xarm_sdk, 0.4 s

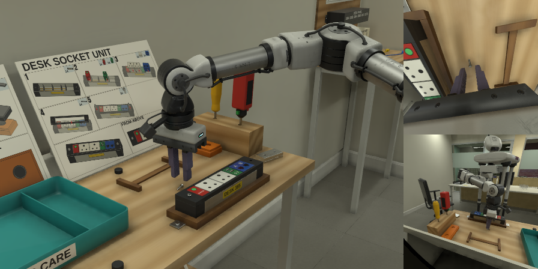R 708 305 838, 5 -7 -100, 89 45 1, 22. Base. Camera -115 748 1281, 80 -48 -35, -51 -86 1
arm.set_servo_cartesian([707.6, 305.3, 837.5, 179.5, 4.9, 116.8])
arm.set_gripper_position(171)
base.move(0.0, 0.0, 0.0)

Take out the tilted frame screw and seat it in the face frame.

arm.set_servo_cartesian([712.9, 296.9, 837.1, 179.8, -31.6, 116.8])
